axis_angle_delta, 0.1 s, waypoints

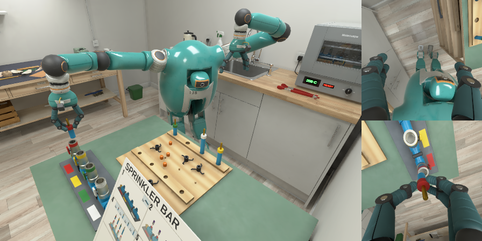R 405 -690 205, 1 -7 -100, 8 -99 7, 15, tips 0 -16 144, 12 16 146, -12 17 146. L 325 97 330, 0 0 -100, 0 -100 0, 126, tips 0 75 145, 12 -74 147, -12 -74 147. Base. Camera 1146 -512 635, -79 31 -53, 35 94 2

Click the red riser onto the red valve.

right position: 0.3 -0.3 -0.7; rotation: 0.81 -0.59 0.01 0.9; gripper: 0.1; thumb: 0.0 1.4 -0.6; index: 0.0 -1.1 -0.4; middle: 0.0 -1.2 -0.4
left position: 0.0 -0.1 -0.1; rotation: 0.83 -0.55 -0.09 0.1
base: 0.0 0.0 0.0
